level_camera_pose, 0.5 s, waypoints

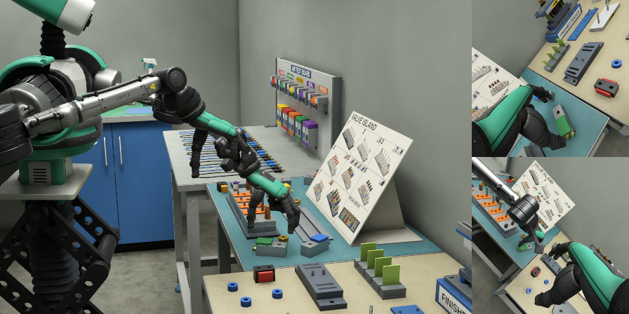R -45 330 1189, 1 100 -1, 91 0 42, 84, tips 15 -3 124, 24 96 125, 7 96 125, -10 40 66, -21 39 59. L 74 506 1311, -3 100 2, -97 -3 24, 82, tips 15 2 124, 24 -95 125, 7 -96 125, -10 -40 66, -21 -39 60. Base. Camera 582, -1 25 97, 100 2 0
R489582547501600499591500542084t500500500i500500500m500500500r500500500l500500500 L518627578497600502403497524082t500500500i500500500m500500500r500500500l500500500 B500500500

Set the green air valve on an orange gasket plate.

Rt501500500l499500500 L519638578496600500403496524082
